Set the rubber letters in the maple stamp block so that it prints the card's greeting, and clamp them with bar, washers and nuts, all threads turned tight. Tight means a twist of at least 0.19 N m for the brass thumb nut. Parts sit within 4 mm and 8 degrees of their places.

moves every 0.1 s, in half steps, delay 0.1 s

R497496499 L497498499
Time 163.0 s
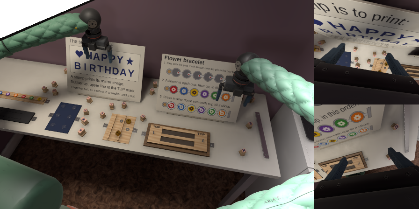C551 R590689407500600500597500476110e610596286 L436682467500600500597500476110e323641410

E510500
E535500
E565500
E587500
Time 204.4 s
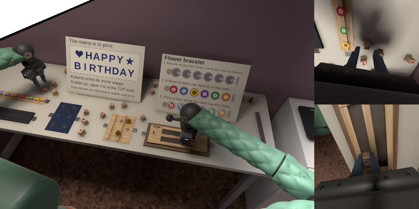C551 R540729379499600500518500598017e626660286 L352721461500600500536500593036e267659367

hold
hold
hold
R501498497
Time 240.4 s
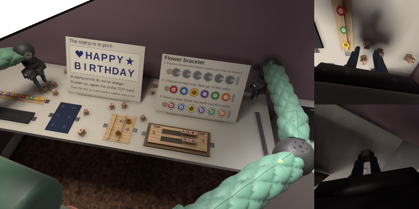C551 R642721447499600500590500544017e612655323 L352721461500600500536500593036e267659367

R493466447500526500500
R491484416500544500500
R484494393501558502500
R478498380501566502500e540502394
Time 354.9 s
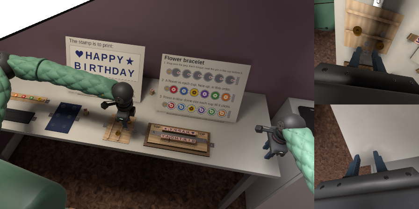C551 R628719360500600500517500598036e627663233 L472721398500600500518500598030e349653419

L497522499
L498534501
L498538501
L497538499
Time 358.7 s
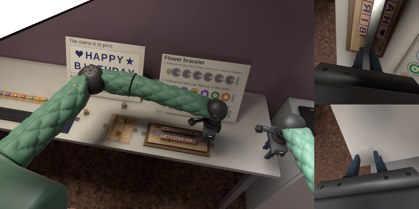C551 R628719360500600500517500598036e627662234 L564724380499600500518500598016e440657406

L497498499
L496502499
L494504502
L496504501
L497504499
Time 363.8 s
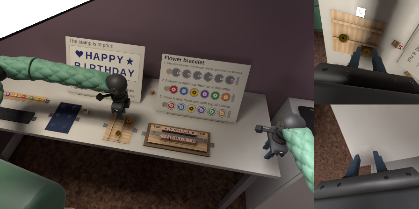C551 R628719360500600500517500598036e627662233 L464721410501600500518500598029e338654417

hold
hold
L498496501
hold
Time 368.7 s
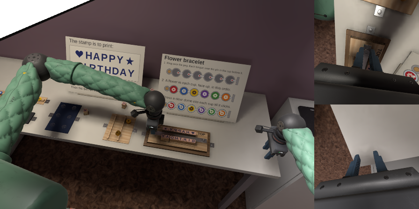C551 R628719360500600500517500598036e627663233 L504726391500600500518500598016e383657422

L497496499
hold
hold
hold
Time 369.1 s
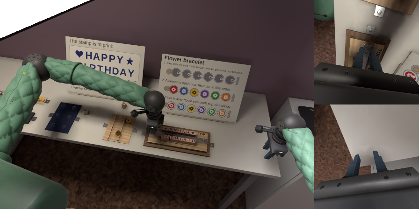C551 R628719360500600500517500598036e627663233 L504725391500600500518500598017e383657422

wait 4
L497494499501500502500
L497498499
L499502498
L497506499
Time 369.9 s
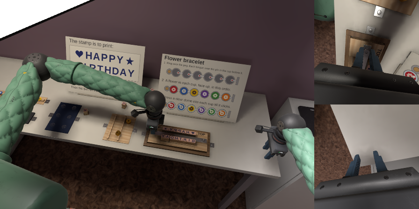C551 R628719360500600500517500598036e627663233 L504726391499600500518500598017e383657422

L497506499
L497508499
L499508498
L499504498
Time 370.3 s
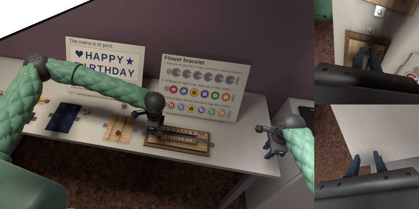C551 R628719360500600500517500598036e627663233 L504728391499600500518500598017e383658422

hold
L497498499
hold
L497498499500500500513
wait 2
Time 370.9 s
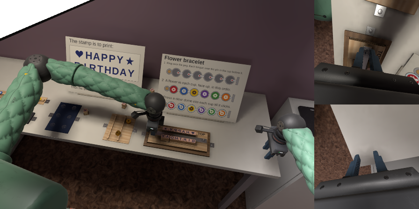C551 R628720360500600500517500598036e627663233 L504728391499600500518500598030e383658422

hold
L497494499
L497482499
L497470499500500500508
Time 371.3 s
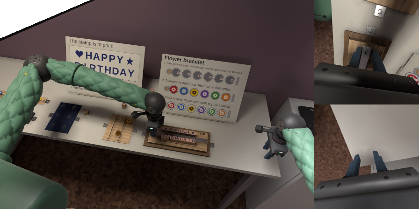C551 R628720360500600500517500598036e627663233 L504727391499600500518500598030e383658422

L496464499
L489464504500498500500
L468476516500496500500
L445490531500494500500
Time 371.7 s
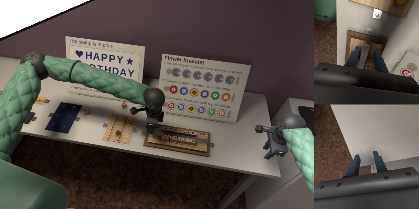C551 R628720360500600500517500598036e627663233 L501721393499600500516500599038e379654422

L421498546500490500500
L403498555499488498500
L401496555501488497500e403504491
L410496550502490499500e415500488
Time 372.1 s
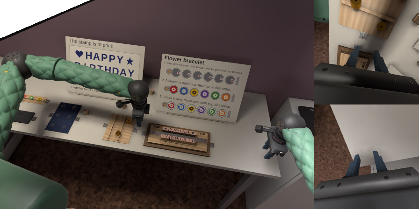C551 R628719360500600500517500598036e627663233 L480720405500600500507500600038e358655421

L438500533500494500500e443504491
L461504521500496500500e470506494
L481502511
L492498503
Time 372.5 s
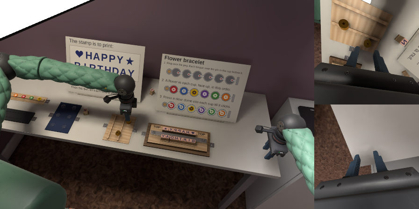C551 R628720360500600500517500598036e627663233 L473721410500600500505500600038e348655419

hold
hold
L497508499
L497520499
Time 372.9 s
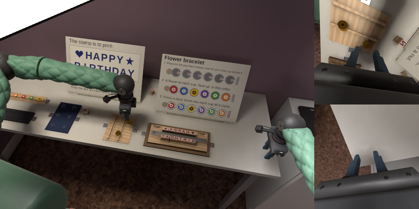C551 R628719360500600500517500598036e627663233 L473722410500600500505500600038e347655419

L497530499
L497534497
L497534497
L497532499500500500500
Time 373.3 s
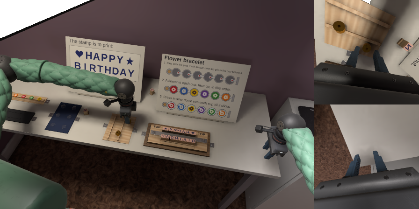C551 R628720360500600500517500598036e627663233 L473730409500600500505500600038e348659419

L497526499
L497516499
hold
hold
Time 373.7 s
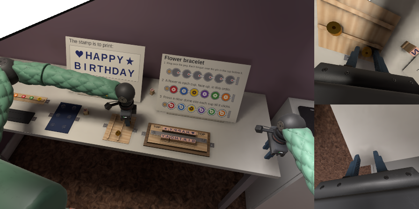C551 R628719360500600500517500598036e627663233 L473734410500600500505500600038e348662419

L497496499500500500462
hold
hold
hold
hold
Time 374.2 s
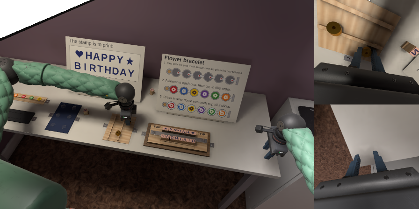C551 R628719360500600500517500598036e627663233 L473734410499600500505500600024e348662419

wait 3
L497484499
L497470499
L499452498500496500500
L501444496500490500500
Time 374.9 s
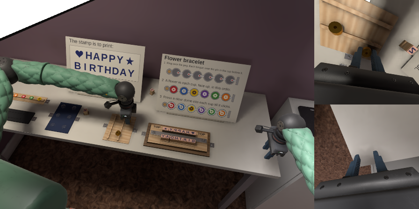C551 R628719360500600500517500598036e627663233 L473730410499600500504500600024e348659419

L504456494500476500500e518478502
L510474492500460500500e518488504
L516488490500442500500e527496505
L519496487500428500500e530502506
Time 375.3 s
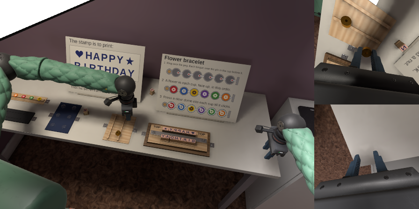C551 R628719360500600500517500598036e627663233 L475722408499600500481500598024e350655420

L525498482500422500500e539502507
L530498478502420499500e543502508
L536498476502422499500e550500507
L542496474500420500500
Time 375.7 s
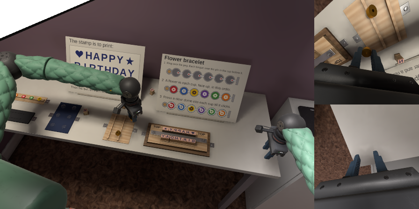C551 R628720360500600500517500598036e627663233 L481722405499600500430499572024e358654421

L545496473500420500500
L547498470500420500500
L545498471500422500500
L545496471502420499500
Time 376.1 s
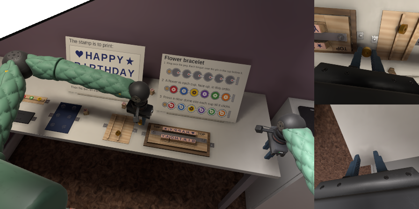C551 R628720360500600500517500598036e627663233 L491722399499600500402499520024e369654422

L541496472502420499500e554496502
L536498476499420498500
L529496481499420498500
L525496482500422500500
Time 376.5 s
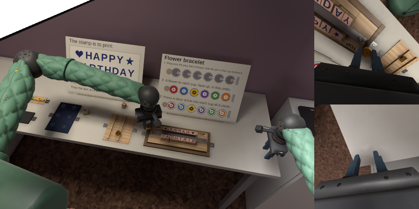C551 R628720360500600500517500598036e627664233 L501722393500600500412500453024e379653422

L520496486500430500500
L517498488502436499500
L510502492502454499500
L504504494500472500500
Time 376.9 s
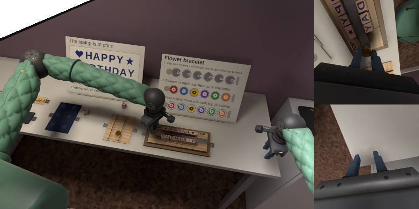C551 R628720360500600500517500598036e627664233 L505722391499600500439500421024e384652422

L501502497500486500500
hold
hold
hold
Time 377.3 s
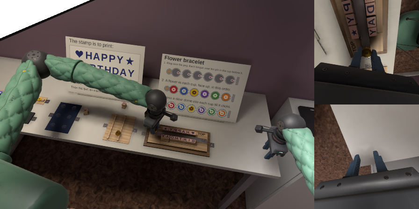C551 R628719360500600500517500598036e627664233 L505723391499600500447500415024e384653422

L497498497
L496502499
L496504499
L497504499
L499506498
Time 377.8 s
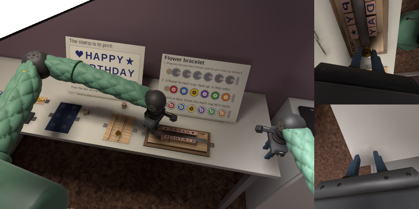C551 R628719360500600500517500598036e627664233 L505725391499600500447500415024e384654422

L497506499
L497504499
L497502499
L497502499
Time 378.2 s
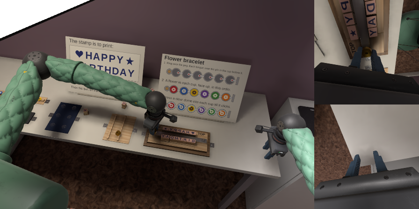C551 R628720360500600500517500598036e627664233 L505726391499600500447500415024e384654422

L497496499
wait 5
L497498499500544500500
L497498499500590500500
L497498499499608498500
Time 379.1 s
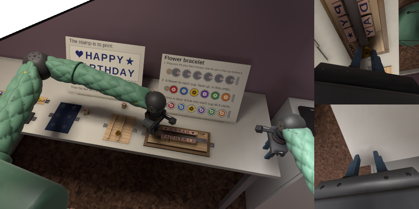C551 R628719360500600500517500598036e627664233 L505726391499600500422500437024e384655422

L497498499499608498500
L497498499500608500500e506506500
Re502500512 L497498499502608499500
L497498499501608497500
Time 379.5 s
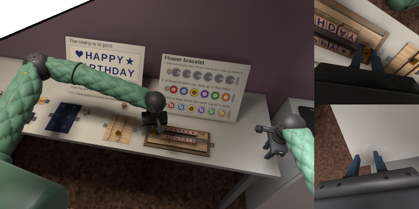C551 R628720360500600500517500598036e627664233 L505726391500600500401500514024e383656422

L497498499501606497500
L497498499499608498500
L497498499500610500500
L497498499502608499500
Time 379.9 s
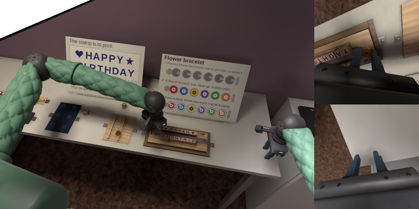C551 R628720360500600500517500598036e627664233 L505726391500600500450500587024e383657422

L497498499499610498500
L497498499499608498500e506506500
L497498499502606499500
L497498499502606499500
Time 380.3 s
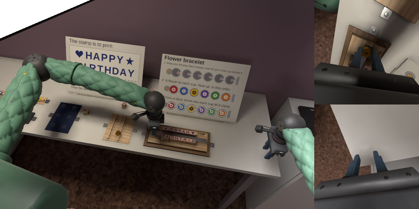C551 R628719360500600500517500598036e627664233 L505726391501600500518500598024e383657422

L497498499500610500500
L497498499500610500500
L497498499499608498500
L497498499500606500500e508504499
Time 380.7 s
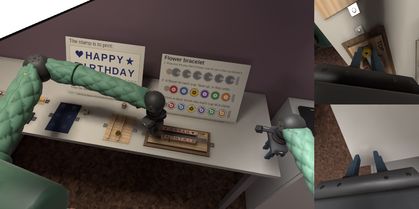C551 R628720360500600500517500598036e627664233 L505726391501600499584500554024e383659422

Re502500512 L497498499502610499500
L499498498502610499500
L497498499499610498500
L497500499499608498500
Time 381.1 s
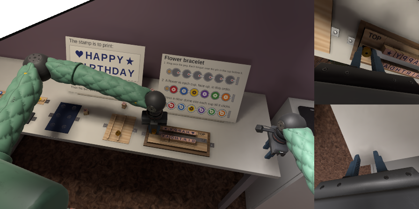C551 R628720360500600500517500598036e627664233 L505726391500600499594500465024e383658422

L499498498502610499500
L499498498502608499500
L499498498500608500500
L499498498500606500500
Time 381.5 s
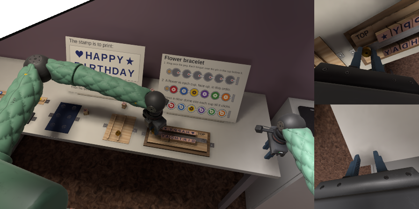C551 R628719360500600500517500598036e627664233 L505726391499600499540500408024e383659422

L499498498499608498500
L499498498499590498510e508504499
Re502500512 L499498498500544500509
L499498498500512500500
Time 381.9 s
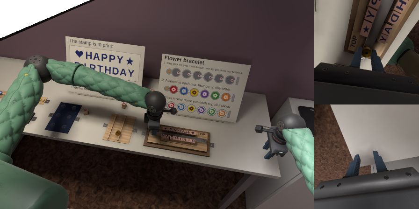C551 R628720360500600500517500598036e627664233 L505727391499600499490499400034e384659422

hold
L495500498499480498500
L496496499501438497500
L496496499502406499500
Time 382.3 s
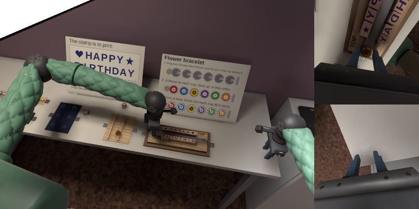C551 R628719360500600500517500598036e627664233 L505727391500600500511500401033e383659422

L497498499500396500500
L499498498498394501500
L497498499500396500500
L497496497500392500500
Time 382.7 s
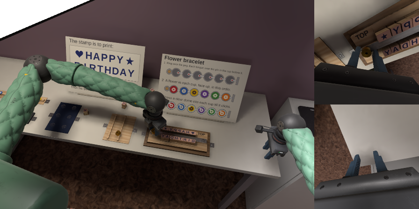C551 R628720360500600500517500598036e627664233 L505727391500600500578500437033e383659422

L497496497500392500500e508502499
Re502500512 L497498499500396500500
L499498498500394500500
L500494500500392500500
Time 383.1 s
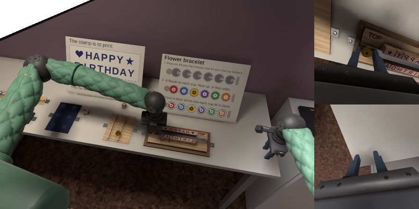C551 R628719360500600500517500598036e627664233 L505727391500600500597500523033e383658422

L497498499500394500500
L497496499500394500500
L497498499500392500500
L497498499500392500500
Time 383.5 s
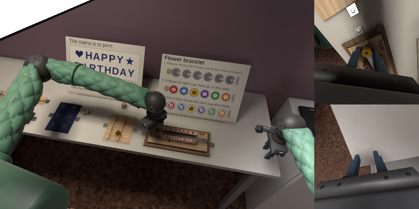C551 R628720360500600500517500598036e627664233 L505727391500600500551500586033e383658422

L497498499500394500500e508500499
L497498499500392500500
L499496498500392500500
L499494498500390500500
